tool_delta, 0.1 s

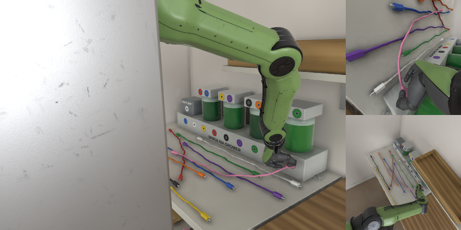R 378 460 835, 77 63 10, -49 48 73, 14, tips 17 27 106, 17 68 108, 7 43 75, -10 40 66. Base. Camera 508, -2 28 96, 100 6 0

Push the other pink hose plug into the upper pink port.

R500497491502498495501t500500500i500500500m500500500r500500500 B500500500
